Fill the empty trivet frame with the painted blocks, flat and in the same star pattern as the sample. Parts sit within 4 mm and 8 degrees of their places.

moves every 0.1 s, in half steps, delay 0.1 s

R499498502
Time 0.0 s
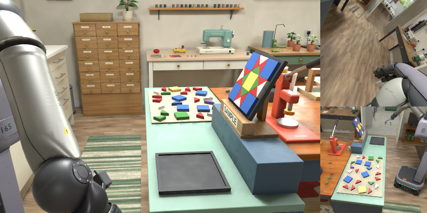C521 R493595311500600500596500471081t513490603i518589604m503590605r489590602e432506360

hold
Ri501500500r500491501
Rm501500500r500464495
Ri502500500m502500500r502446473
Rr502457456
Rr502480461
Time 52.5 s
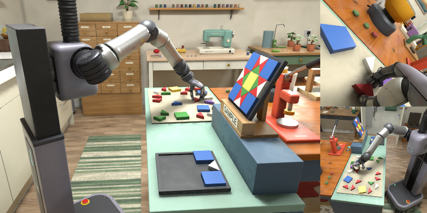C521 R547611568500600500600500492021t513522605i520555606m505557605r492534555e483523525

Rt500503499i499497499m500498499
Rt501509497i499496498m500498498r500500499
Rt501514496i498496498m500496498r500500497
Ri499495498
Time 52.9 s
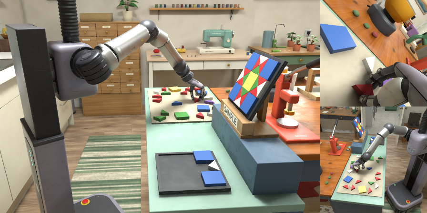C521 R547611568500600500600500492019t513523605i520553606m505555605r492534555e483523525

Ri499494498
Rt501511497i499493498m500494498r500500498
R499494502r500500498
R499484502
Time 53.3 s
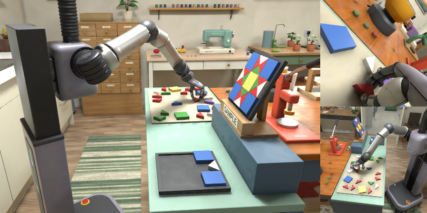C521 R547611568500600500600500492018t512524604i520554605m506555605r492534552e483523525

R500468500500498500500r500500498
R499454497500492500500
R500444490500480500500
R500444483500464500500r500501498
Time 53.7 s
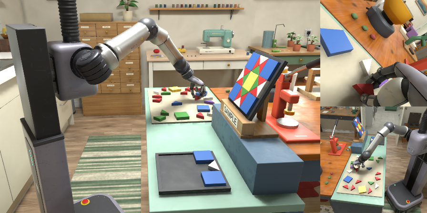C521 R548607568500600500600500493018t512524604i520554605m506555605r492534550e483520524

R501456474500448500500
R502474465500436500500e535454407
R502488458500426500500e548468392
R500496454500420500500t502511497r500501499e562484372
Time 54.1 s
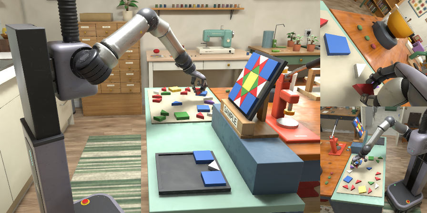C521 R548599564500600500598500520018t512524604i520554605m506555605r492535548e484511515

R498500450500418500500e574508347
R495502448502418501500e585538318
R494502442502420501500e584574298
R493502437500420500500e572604294
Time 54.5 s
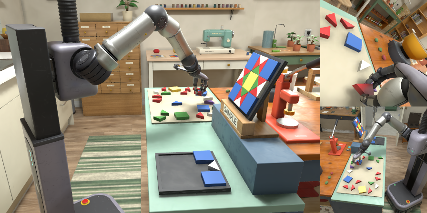C521 R548598555500600499578501563018t513524604i520554605m506555605r492536547e494510495

R490500430500418500500
R487498420501418498500
R482498410503418499500
R475500400502418501500
